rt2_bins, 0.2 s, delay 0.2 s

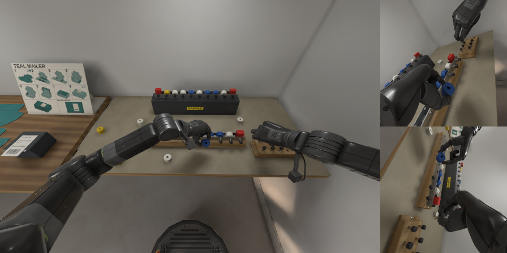R 442 -299 141, 60 -28 -75, 45 89 3, 6, tips 15 37 124, 24 58 125, 6 58 125, -10 43 55, -22 41 51. L 451 -67 105, 5 -30 -95, -62 74 -26, 18, tips 15 -23 124, 15 -66 125, 7 -45 63, -10 -43 56, -22 -42 51. Base. Head 0 45. Camera 91 -2 586, 68 0 -73, 0 -100 0

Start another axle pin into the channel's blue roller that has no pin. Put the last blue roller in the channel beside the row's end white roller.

0 122 164 119 102 102 156 255 128 128 128 128 128 128 128 128 128 128 128 128 128 128 128 142 141 132 154 102 99 247 128 128 128 128 128 128 128 128 128 128 128 128 128 128 128 128 128 128 128 128
